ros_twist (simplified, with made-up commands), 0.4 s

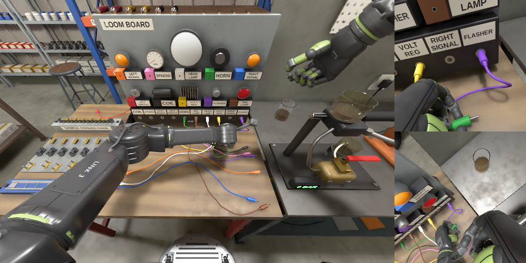R 474 -237 348, 8 81 -58, 45 -55 -71, 11, tips 18 28 106, 17 65 107, 6 44 74, -10 40 66, -21 39 60. L 545 -165 -4, 8 -38 -92, -97 -22 0, 1, tips 18 -34 106, 19 -56 108, 6 -44 68, -10 -40 61, -21 -40 54. Base. Head 0 47. Camera 103 -3 530, 68 0 -73, 0 -100 0

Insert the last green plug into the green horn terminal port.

right_twist: {linear: {x: 0.000, y: 0.000, z: 0.000}, angular: {x: 0.00, y: 0.00, z: 0.00}}
right_gripper: {position: 0.011}
right_thumb: {thumb_x: 0.000, thumb_y: 0.000, thumb_z: 0.000}
right_index: {index_x: 0.000, index_y: 0.000, index_z: 0.000}
right_middle: {middle_x: 0.000, middle_y: 0.000, middle_z: 0.000}
right_ring: {ring_x: 0.000, ring_y: 0.000, ring_z: 0.000}
right_little: {little_x: 0.000, little_y: 0.000, little_z: 0.000}
left_twist: {linear: {x: -0.009, y: 0.002, z: 0.037}, angular: {x: 0.00, y: 0.00, z: 0.00}}
left_gripper: {position: 0.000}
left_thumb: {thumb_x: 0.002, thumb_y: -0.020, thumb_z: -0.011}
left_index: {index_x: 0.002, index_y: 0.017, index_z: -0.010}
left_middle: {middle_x: 0.000, middle_y: -0.001, middle_z: -0.007}
left_ring: {ring_x: 0.001, ring_y: -0.003, ring_z: -0.007}
left_little: {little_x: -0.002, little_y: -0.003, little_z: -0.004}
cmd_vel: {linear: {x: 0.000, y: 0.000}, angular: {z: 0.000}}
head: {pan: 0.00, tilt: 0.00}
